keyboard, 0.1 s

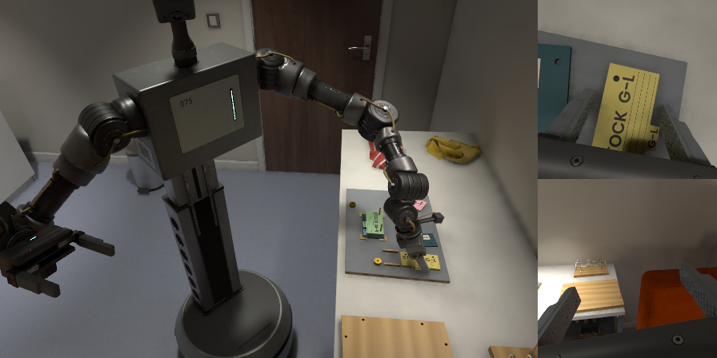R -349 474 413, 93 7 -36, -33 -27 -91, 110. L 412 900 759, 44 89 -9, -20 0 -98, 71. Base. Camera 1778, -4 60 80, 100 7 0

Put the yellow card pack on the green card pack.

L> x27
